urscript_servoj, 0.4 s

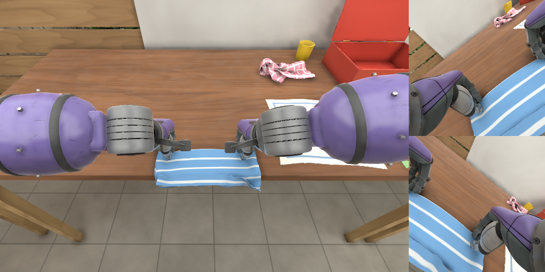R joints 125 43 -114 124 -142 68 -86, 495 -103 16, 1 0 -100, 100 6 1, 7, tips 15 36 124, 21 57 125, 4 57 125, -12 58 122. L joints 109 44 -95 124 36 -78 85, 496 93 16, 0 -1 -100, -100 3 -1, 6, tips 15 -37 125, 21 -57 125, 4 -58 126, -13 -58 121. Torso joints 330. Base. Head 0 49. Camera 190 0 428, 66 0 -75, 0 -100 0
servoj([2.1795, 0.7585, -1.9883, 2.1689, -2.4758, 1.1891, -1.5066]) # right
rq_move(237) # right
set_thumb([0.015, 0.036, 0.124]) # right
set_index([0.021, 0.057, 0.125]) # right
set_middle([0.004, 0.057, 0.125]) # right
set_ring([-0.012, 0.058, 0.122]) # right
servoj([1.8985, 0.7731, -1.6600, 2.1566, 0.6235, -1.3562, 1.4922]) # left
rq_move(239) # left
set_thumb([0.015, -0.037, 0.125]) # left
set_index([0.021, -0.057, 0.125]) # left
set_middle([0.004, -0.058, 0.126]) # left
set_ring([-0.013, -0.058, 0.121]) # left
set_torso([0.330])
set_base([0.000, 0.000, 0.0000])
set_head([-0.0009, 0.8509])

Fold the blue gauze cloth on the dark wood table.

servoj([2.1807, 0.7807, -2.0146, 2.2657, -2.5168, 1.2284, -1.4622]) # right
rq_move(255) # right
set_thumb([0.015, 0.042, 0.122]) # right
set_index([0.020, 0.052, 0.123]) # right
set_middle([0.004, 0.055, 0.124]) # right
set_ring([-0.012, 0.051, 0.122]) # right
servoj([1.8701, 0.7907, -1.6634, 2.2611, 0.5871, -1.4363, 1.5628]) # left
rq_move(230) # left
set_thumb([0.015, -0.032, 0.125]) # left
set_index([0.021, -0.058, 0.126]) # left
set_middle([0.004, -0.057, 0.125]) # left
